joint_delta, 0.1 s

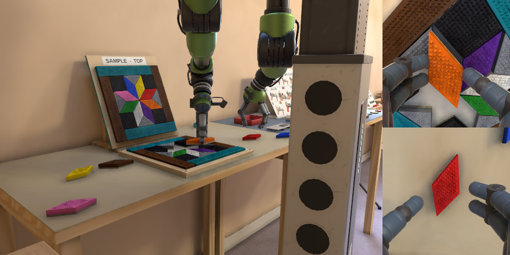R joints 71 -13 100 39 -75 103, 246 -498 56, 0 0 -100, -100 1 0, 51, tips 0 -35 146, 12 34 147, -12 33 147. L joints -61 35 35 1 -110 2, 318 -206 50, 0 0 -100, -52 85 0, 37, tips 0 27 145, 12 -27 147, -12 -27 147. Torso joints 816. Base. Camera -226 751 303, 51 -84 -20, -85 -52 0

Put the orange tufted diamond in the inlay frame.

R497502487501510495501t500500500i500500500m500500500 L500502490499508500485t500490497i500509498m500509498 B500500500
